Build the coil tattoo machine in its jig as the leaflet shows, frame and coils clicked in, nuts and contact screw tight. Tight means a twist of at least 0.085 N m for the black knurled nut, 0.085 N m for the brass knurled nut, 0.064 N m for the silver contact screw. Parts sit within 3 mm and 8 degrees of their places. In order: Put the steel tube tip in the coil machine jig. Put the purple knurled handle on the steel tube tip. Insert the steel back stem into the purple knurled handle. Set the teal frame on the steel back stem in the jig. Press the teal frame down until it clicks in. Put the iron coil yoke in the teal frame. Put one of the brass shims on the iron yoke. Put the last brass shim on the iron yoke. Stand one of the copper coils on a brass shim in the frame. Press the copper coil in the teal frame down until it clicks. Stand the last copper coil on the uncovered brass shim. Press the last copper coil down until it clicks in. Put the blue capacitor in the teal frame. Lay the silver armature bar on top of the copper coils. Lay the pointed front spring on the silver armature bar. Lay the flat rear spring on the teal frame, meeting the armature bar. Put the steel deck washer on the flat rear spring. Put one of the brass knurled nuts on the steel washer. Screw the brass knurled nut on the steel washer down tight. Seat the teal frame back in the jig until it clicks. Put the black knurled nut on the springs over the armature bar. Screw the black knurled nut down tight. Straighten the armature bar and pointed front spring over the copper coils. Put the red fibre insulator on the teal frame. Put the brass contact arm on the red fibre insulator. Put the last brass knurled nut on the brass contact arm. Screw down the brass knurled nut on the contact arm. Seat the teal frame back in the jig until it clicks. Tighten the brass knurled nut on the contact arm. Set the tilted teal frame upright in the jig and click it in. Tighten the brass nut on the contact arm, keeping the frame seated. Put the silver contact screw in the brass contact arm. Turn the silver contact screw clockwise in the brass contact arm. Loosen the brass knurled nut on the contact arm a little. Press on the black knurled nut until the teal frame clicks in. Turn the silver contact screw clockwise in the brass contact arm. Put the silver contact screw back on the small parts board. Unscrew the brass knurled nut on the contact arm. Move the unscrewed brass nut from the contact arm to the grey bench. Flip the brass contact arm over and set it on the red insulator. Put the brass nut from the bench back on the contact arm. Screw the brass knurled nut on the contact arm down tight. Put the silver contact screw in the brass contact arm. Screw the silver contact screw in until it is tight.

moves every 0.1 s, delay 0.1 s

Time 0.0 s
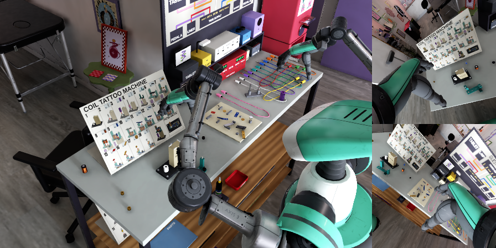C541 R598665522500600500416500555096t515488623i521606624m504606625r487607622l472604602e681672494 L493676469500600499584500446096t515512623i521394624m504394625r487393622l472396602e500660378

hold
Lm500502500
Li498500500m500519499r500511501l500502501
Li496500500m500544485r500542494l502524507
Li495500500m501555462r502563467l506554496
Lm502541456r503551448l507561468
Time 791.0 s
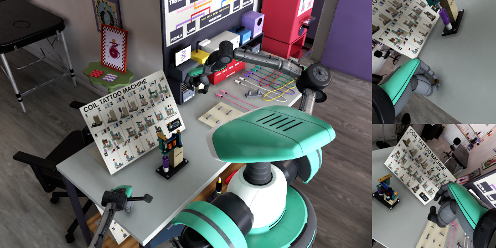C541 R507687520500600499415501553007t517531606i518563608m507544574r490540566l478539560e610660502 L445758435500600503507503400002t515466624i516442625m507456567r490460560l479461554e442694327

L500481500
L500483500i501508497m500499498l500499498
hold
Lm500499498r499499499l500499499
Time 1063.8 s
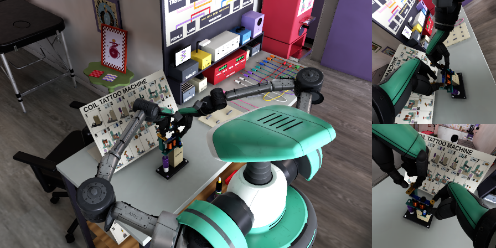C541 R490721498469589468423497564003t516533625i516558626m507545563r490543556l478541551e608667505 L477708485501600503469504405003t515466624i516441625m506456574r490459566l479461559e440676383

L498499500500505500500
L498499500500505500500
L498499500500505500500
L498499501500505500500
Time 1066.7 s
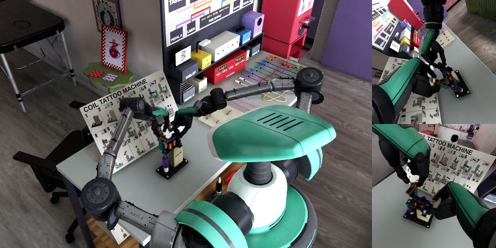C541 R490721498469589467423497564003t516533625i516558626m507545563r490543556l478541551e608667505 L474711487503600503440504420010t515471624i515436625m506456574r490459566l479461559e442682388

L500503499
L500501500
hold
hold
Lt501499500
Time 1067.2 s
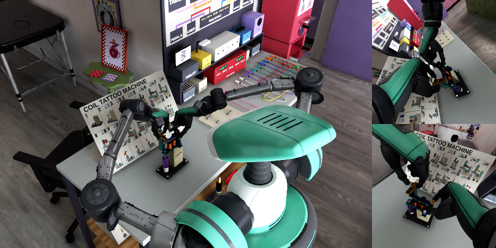C541 R490721498469589467423497564003t516533625i516558626m507545563r490543556l478541551e608667505 L474712487503600503440504420010t515471624i515436625m506456574r490459566l479461559e442683387

Lt500495500i500504500
hold
Lt500495500i500505500
Lt500496500i500505500
Lt500501500i500503500
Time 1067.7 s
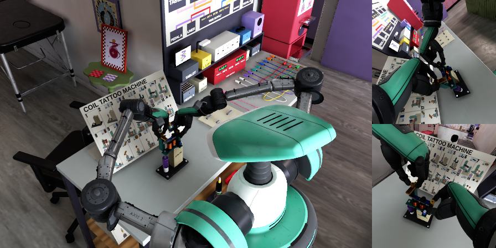C541 R490721498469589468423497564003t516533625i516558626m507545563r490543556l478541551e608667505 L474712487503600503440504420004t515467625i516440626m506456574r490459566l479461559e442683387

Lt501496499i501504499m500500499
Lt501491497i501508497m500500497r500500497l500500498
Ll501500497
Lt500490497i501509497m500500497r500500497
Lm500500497r500500497l501499497
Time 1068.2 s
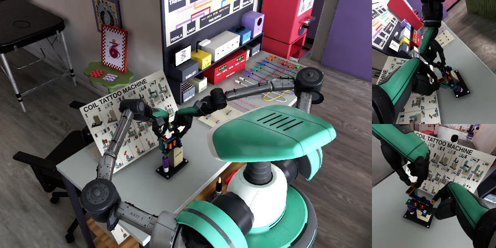C541 R490721498469589467423497564003t516533625i516558626m507545563r490543556l478541551e608667505 L474712487503600503440504420002t515466624i516442625m506456572r490460563l479461557e442683387

Lm500500497
Lm500500497r500500497l500500498
Lm500500497r500500497l500500498
hold
Lm500500497r500499498l500499498
Rt501523491
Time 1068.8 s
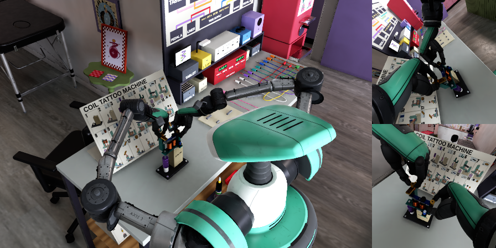C541 R490721498469589467423497564003t516533625i516558626m507545563r490543556l478541551e608667505 L474712487503600503440504420002t515466624i516442625m506455566r490459558l479460553e442683387

Lm500500497r500499498
Lt501486495i502514495r499499499l500499499
Lt503473489i505526488m501500500r499499500l500499500
Lt506460479i509538477m500500501
Lt506459477i509539475m500500499r500499500
Li509539475r500499499l500500499
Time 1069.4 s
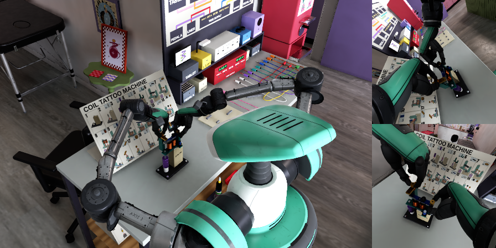C541 R490721498469589468423497564003t516533625i516558626m507545563r490543556l478541551e608667505 L473712487503600503440504420000t515464624i516442625m507455564r490458557l478459552e442683387

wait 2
Li509540474
hold
L501500500500502500500
L501500500500507500500
L500500500500511500500
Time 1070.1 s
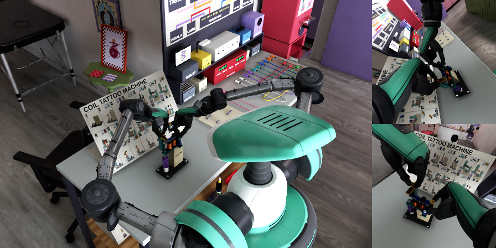C541 R490721498469589468423497564003t516533625i516558626m507545563r490543556l478541551e608667505 L473712487503600503438505422000t516464624i516442625m506455563r490457556l478459551e442683388

L500500500500509500500
hold
hold
L501500499500501500500
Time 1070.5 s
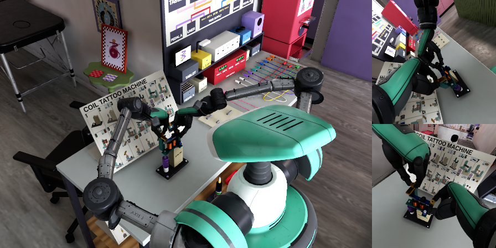C541 R490721498469589467423497564003t516533625i516558626m507545563r490543556l478541551e608667505 L473712487504600503432505427000t517463624i516442625m506455563r490457556l478459551e442684389

L501500500500506501500
L500500500500511501500
L500500500500509500500
Lt502461478
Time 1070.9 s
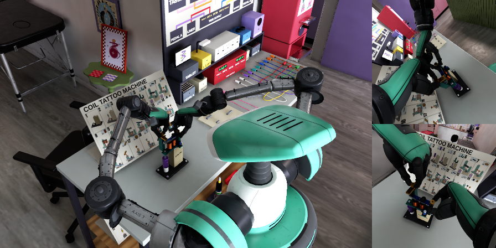C541 R490721498469589467423497564003t516533625i516558626m507545563r490543556l478541551e608667505 L473712487503600503425504434000t519463624i516442625m506455563r490457556l478459551e444684392

L501500499
hold
hold
L500500500499507500500
L500500500499512500500t500461478
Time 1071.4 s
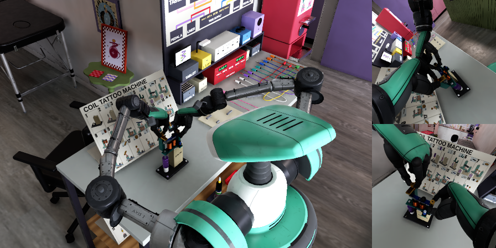C541 R490721498469589468423497564003t516533625i516558626m507545563r490543556l478541551e608667505 L473712487504600503424505435000t519463624i516442625m506455563r490457556l478459551e444685392

L500500500500510500500
hold
hold
Lt499469485i507533482
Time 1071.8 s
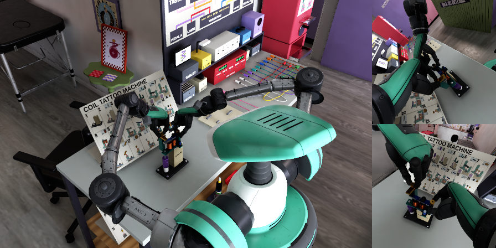C541 R490721498469589468423497564003t516533625i516558626m507545563r490543556l478541551e608667505 L473712487504600502418505444000t519463624i516442625m506455563r490457556l478459551e445685395

Lt499489497i502512496
Lt500501500i500499500
Li500499500
Lt500501500i500498500
Lt500502500i500498500
Lt499505500i499496500m500500502r500501501l500501501
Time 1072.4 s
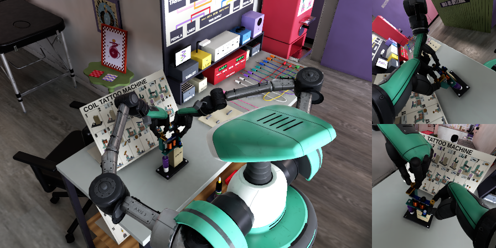C541 R490721498469589468423497564003t516533625i516558626m507545563r490543556l478541551e608667505 L473712487504600502417504444004t519466624i516439626m506455563r490457556l478459551e445685395

Lt498505500m500502504r500502504l501502503
Lt497503500m500501507r500501504l501502505
Li500500499m500500504r500503504
Li500501500m500500503r500501505
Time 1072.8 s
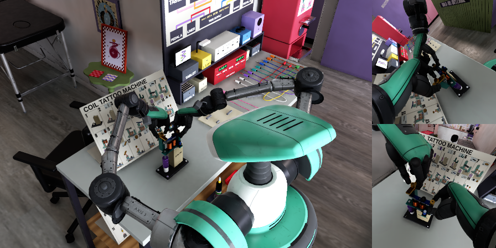C541 R490721498469589468423497564003t516533625i516558626m507545563r490543556l478541551e608667505 L473712487504600502417504444010t516470624i515435626m507457568r490459560l478461555e445685395

Lt499500500i500501500m500500502l500500502
Lr500499504
Lm500500502r500500502l500500502
Lm500500502
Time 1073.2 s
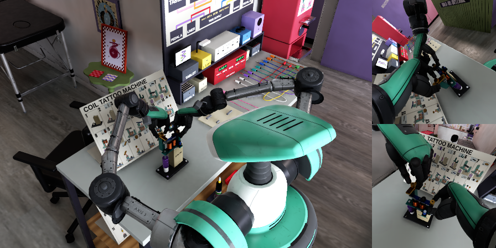C541 R490721498469589468423497564003t516533625i516558626m507545563r490543556l478541551e608667505 L473712487504600502417504444009t515471624i515436626m507457572r490460566l478461558e445685395

Lm500500502l501500502
Rt501512497i501488496 L501496499m500500502
Rt499500500i500499500 L501491499m499500502
Rt500499500i500501500 L500485500
Rt500499500i500501500 L500480500m500499501e502487503
